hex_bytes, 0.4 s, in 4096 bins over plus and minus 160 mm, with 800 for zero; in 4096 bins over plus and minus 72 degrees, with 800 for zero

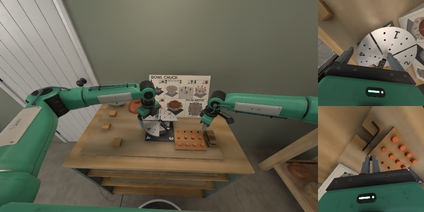R 270 517 389, 0 100 1, -66 0 -75, 8. L -55 474 404, -1 100 -1, 70 1 71, 104. Base. Camera 604, 0 66 75, 100 0 0

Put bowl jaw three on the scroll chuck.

7F98037FF800800800FFFD147F17DB7FE7FD6D00D4800800800
